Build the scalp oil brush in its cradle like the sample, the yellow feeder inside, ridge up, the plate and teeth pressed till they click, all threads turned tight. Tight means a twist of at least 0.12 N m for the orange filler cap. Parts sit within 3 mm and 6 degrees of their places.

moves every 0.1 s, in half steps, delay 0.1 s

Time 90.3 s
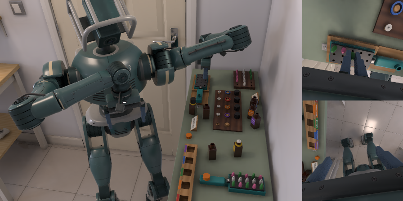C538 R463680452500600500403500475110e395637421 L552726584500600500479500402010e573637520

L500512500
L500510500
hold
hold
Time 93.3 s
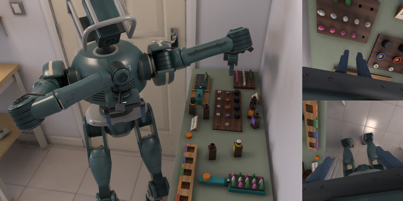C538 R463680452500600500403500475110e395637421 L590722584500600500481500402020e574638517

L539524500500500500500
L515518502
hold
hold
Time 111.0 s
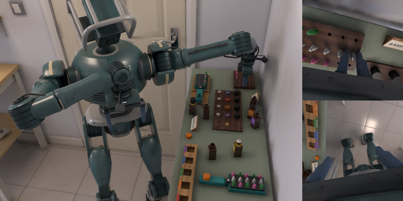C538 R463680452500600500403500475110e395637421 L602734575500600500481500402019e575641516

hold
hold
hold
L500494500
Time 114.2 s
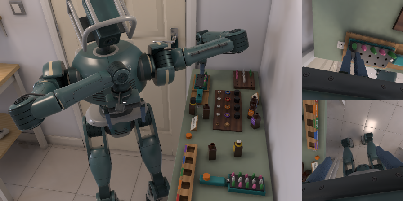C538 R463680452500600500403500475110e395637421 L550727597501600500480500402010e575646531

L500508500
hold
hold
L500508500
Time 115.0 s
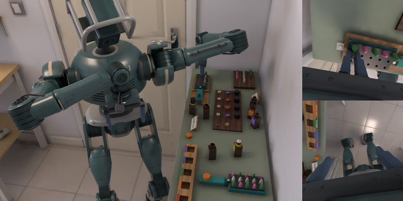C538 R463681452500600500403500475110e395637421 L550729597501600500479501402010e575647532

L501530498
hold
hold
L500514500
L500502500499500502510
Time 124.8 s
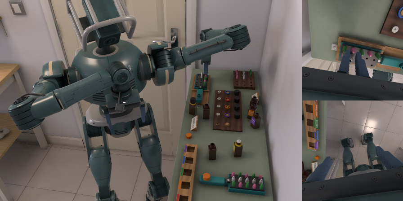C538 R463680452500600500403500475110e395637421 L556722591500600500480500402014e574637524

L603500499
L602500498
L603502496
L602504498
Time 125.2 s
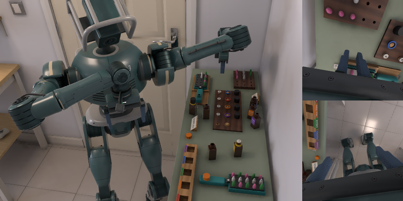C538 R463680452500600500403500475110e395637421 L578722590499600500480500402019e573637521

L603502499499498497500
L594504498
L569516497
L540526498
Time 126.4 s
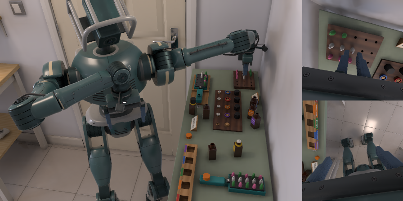C538 R463680452500600500403500475110e395637421 L605727589500600500481500402019e575644526

L500530500
L500528500
L500524500
L500516500
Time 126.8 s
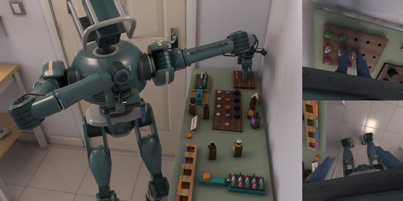C538 R463680452500600500403500475110e395637421 L605733589500600500481500402019e576646528

hold
hold
L500500500500500500487
hold
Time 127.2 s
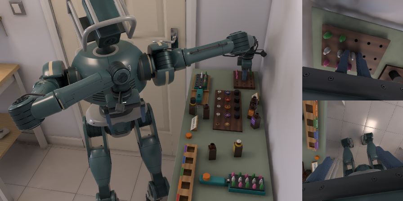C538 R463680452500600500403500475110e395637421 L605734589500600500481500402015e576647528

hold
hold
L500498500
L500490500
L500480500
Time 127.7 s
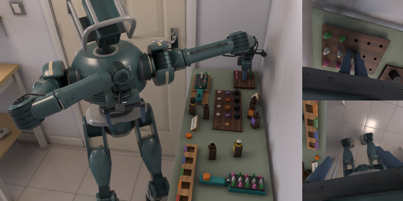C538 R463680452500600500403500475110e395637421 L605734589500600500481500402010e576647528

L500472500
L498464499
L479450497
L453440497
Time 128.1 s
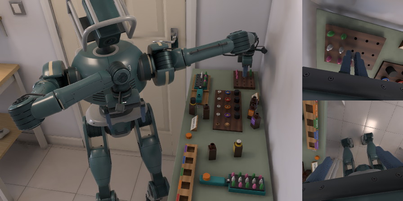C538 R463680452500600500403500475110e395637421 L605727589500600500481500402010e575643525

L424458494
L405486492e490464478
L395500493
L390500493501502503500
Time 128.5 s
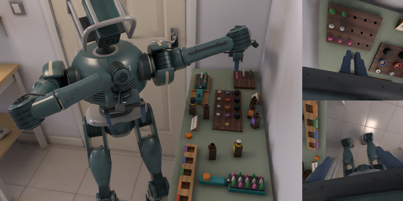C538 R463680452500600500403500475110e395637421 L590719588501600500481500402010e574637520

L393500492
L394500490
L393502492
L396502491
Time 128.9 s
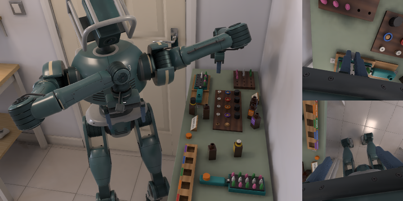C538 R463680452500600500403500475110e395637421 L567719586500600500480500402010e572633518

L417504495499502502500
L446506496
L472504497
L489502498
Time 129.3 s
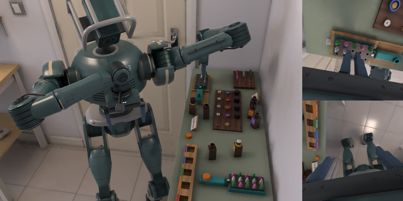C538 R463680452500600500403500475110e395637421 L549720585500600500480500402010e572634521

hold
hold
L502500501
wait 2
L502500501
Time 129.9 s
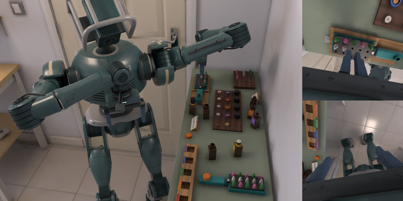C538 R463680452500600500403500475110e395637421 L548720585500600500479500402010e573634521

hold
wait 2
L497514501
L497528501
L500530500
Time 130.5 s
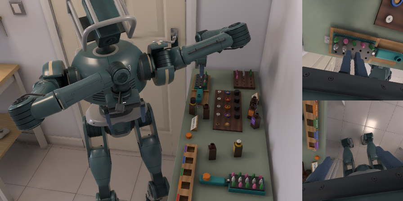C538 R463680452500600500403500475110e395637421 L547723585500600500480500402010e573635523

L500524500
L500518500503498499500
L500514500
L501510498500500500500
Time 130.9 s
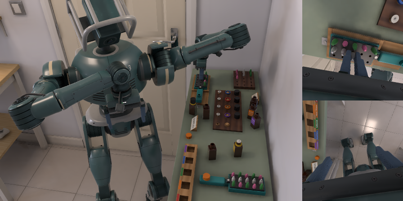C538 R463680452500600500403500475110e395637421 L547728585500600501480501402010e573636524

L500508500
L500506500
hold
hold
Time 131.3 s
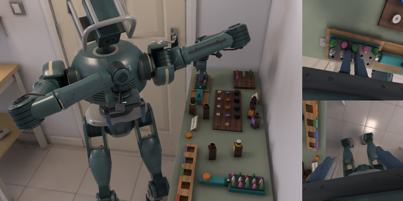C538 R463680452500600500403500475110e395637421 L547729585500600500480500402010e573637525

hold
hold
hold
L498500499
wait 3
L500508500
L500516500
L500522500
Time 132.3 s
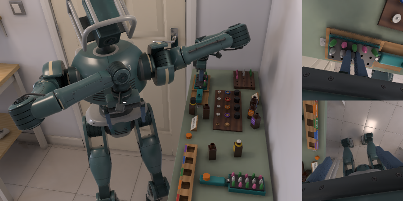C538 R463680452500600500403500475110e395637421 L547729585500600501480501402010e573637525

L500530500
L500530500
hold
hold
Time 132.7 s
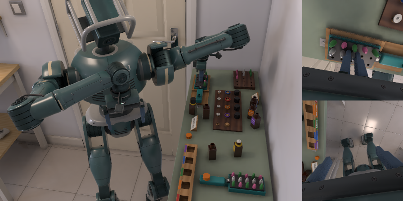C538 R463681452500600500403500475110e395637421 L547730585501600501480501402010e574637525

L498514499
L498502499499500502510
L498500499499500502504
hold
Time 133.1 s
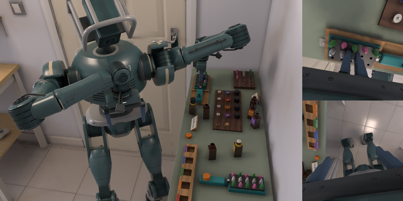C538 R463681452500600500403500475110e395637421 L547730585500600500480500402014e574637525

L499498502
hold
L500496500
L501490498
L501474498
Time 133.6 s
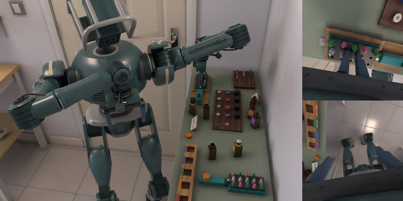C538 R463680452500600500403500475110e395637421 L547729585500600500480500402014e573637525

L506462501
L535466507
L568476515
L592488518
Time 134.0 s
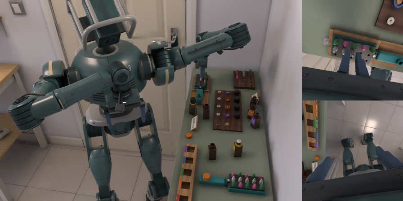C538 R463680452500600500403500475110e395637421 L550723585500600500480500402014e573635522

L603498519498498499505
L608502522
L605504523
L606502521
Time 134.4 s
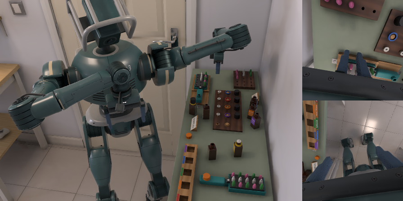C538 R463680452500600500403500475110e395637421 L572721590500600500481500402019e573636521

L606502521
L609502521
L600506520
L575516514501498498500
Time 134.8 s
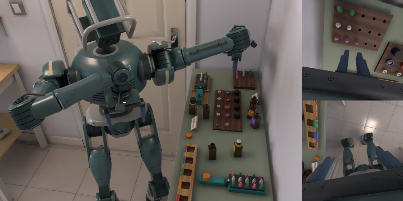C538 R463680452500600500403500475110e395637421 L595722594499600500481500402019e575643527

L543526509
L520518505
hold
L500500500
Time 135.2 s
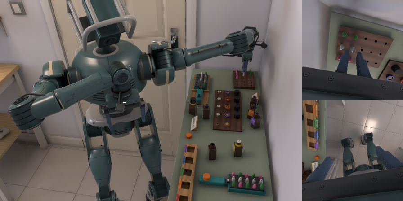C538 R463680452500600500403500475110e395637421 L607726597499600500482500402019e576649532

hold
L500502500
L502510501
L502520501
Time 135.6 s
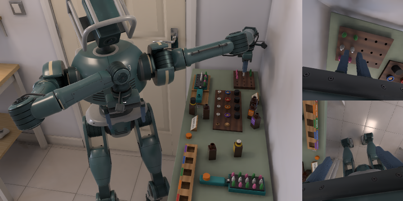C538 R463680452500600500403500475110e395637421 L607726597500600500482500402019e576649532

L502528501
L500530500
L500526500
L500520500
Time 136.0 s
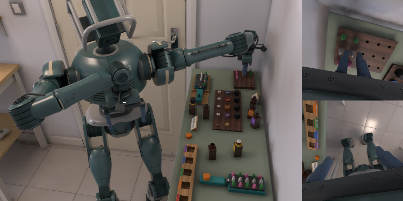C538 R463680452500600500403500475110e395637421 L607731597500600500481500402019e576651533

hold
hold
hold
L500500500500500500487
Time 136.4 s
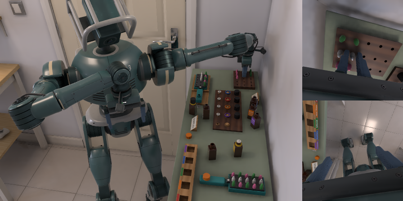C538 R463680452500600500403500475110e395637421 L607734597500600500481500402019e576651534

hold
hold
hold
L499496502
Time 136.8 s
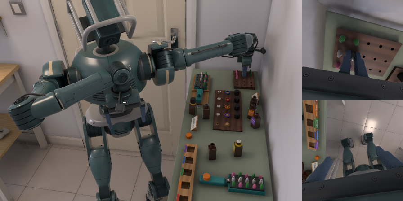C538 R463680452500600500403500475110e395637421 L607734597500600500481500402010e576651534

L499486502
L500476500
L501468498
L490456497
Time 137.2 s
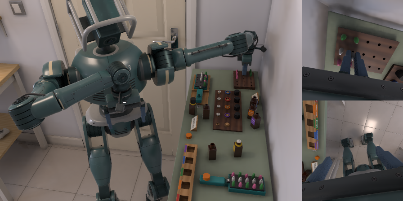C538 R463680452500600500403500475110e395637421 L607729597500600500482500402010e576650533

L474442494
L449448484
L425472477
L410492475e491456464
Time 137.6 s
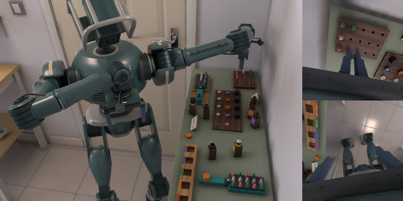C538 R463680452500600500403500475110e395637421 L596720594501600500481500402010e575642525

L404500473499502502500e488458470
L402502472
L404500473
L405500472
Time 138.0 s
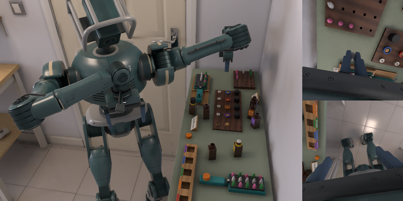C538 R463680452500600500403500475110e395637421 L578720588500600500481500402010e573636521

L405500472
L406500474
L407500473
L421504476
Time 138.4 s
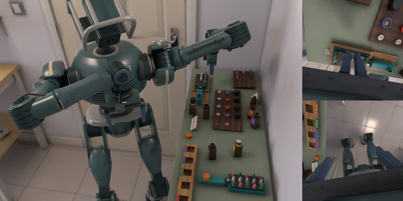C538 R463680452500600500403500475110e395637421 L557719583501600500481500402010e571631517

L440506483502502501500
L466506491
L486502496
L497500498499500502500
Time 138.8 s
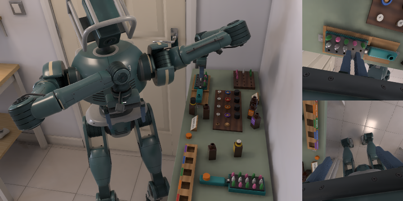C538 R463680452500600500403500475110e395637421 L546720579500600501480501402010e571630517

hold
L502500501
L502508501
L503522499498500499500
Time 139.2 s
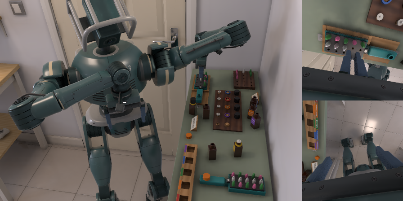C538 R463680452500600500403500475110e395637421 L546720579500600500480500402010e571630517

L503530499
L500526500
L500520500
L500516500
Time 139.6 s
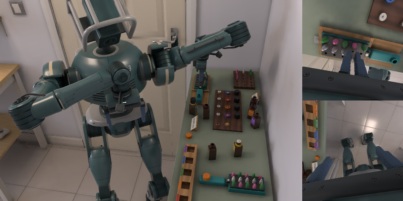C538 R463680452500600500403500475110e395637421 L547726579500600499480499402010e572632520

L500512500
L500510500
L500508500
hold
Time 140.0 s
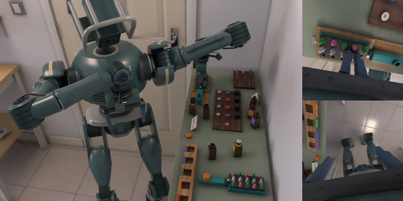C538 R463680452500600500403500475110e395637421 L546729579500600499480499402010e572633521

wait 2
L500508500
L500516500
L500524500
L501530498500500500500
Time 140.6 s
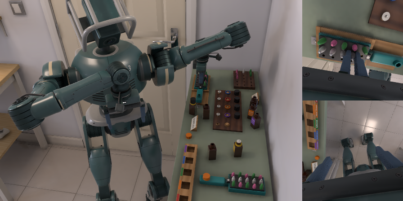C538 R463680452500600500403500475110e395637421 L546729579500600500480500402010e572633522

L503530499
hold
hold
hold
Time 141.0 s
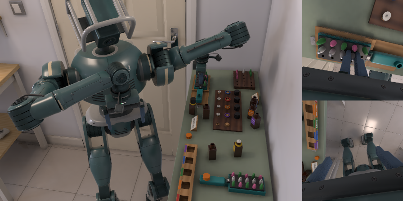C538 R463681452500600500403500475110e395637421 L546730579501600500480500402010e572634522

L502514501
L502502501499500502510
L502500501500500500504
L500500500
hold
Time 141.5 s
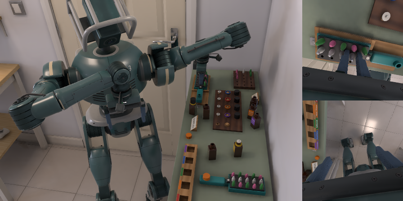C538 R463680452500600500403500475110e395637421 L547730579500600500479500402014e572634522

hold
L500496500
L501490498
L500474500
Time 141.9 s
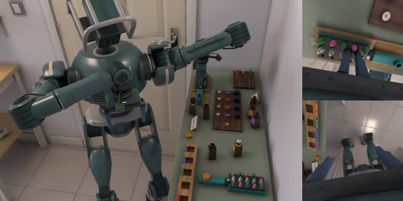C538 R463680452500600500403500475110e395637421 L546729579500600500480500402014e572634522

L503462502
L531466511
L560476524
L580488534499498502500
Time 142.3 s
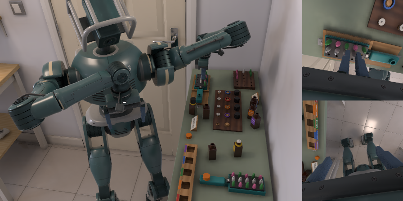C538 R463680452500600500403500475110e395637421 L551722581501600500480500402014e571631518

L590498537499498502505
L594502537
L594500537501500498500
L591500538
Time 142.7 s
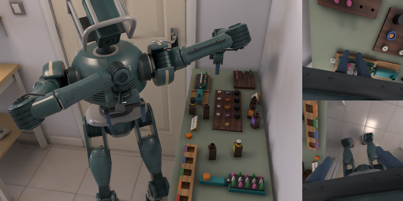C538 R463680452500600500403500475110e395637421 L571722589499600500480499402019e573635520

L593502539
L593502539
L596502538501498498500
L595502540
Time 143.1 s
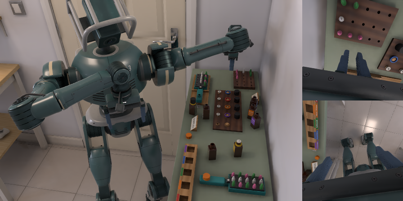C538 R463680452500600500403500475110e395637421 L594722598499600500481500402019e575645529

L588504536
L562516525
L536526514
L516518507
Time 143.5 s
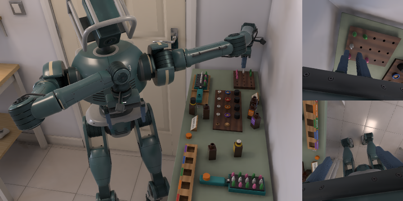C538 R463680452500600500403500475110e395637421 L607724604499600500482500402019e575653537

hold
L500500500
hold
L500502500
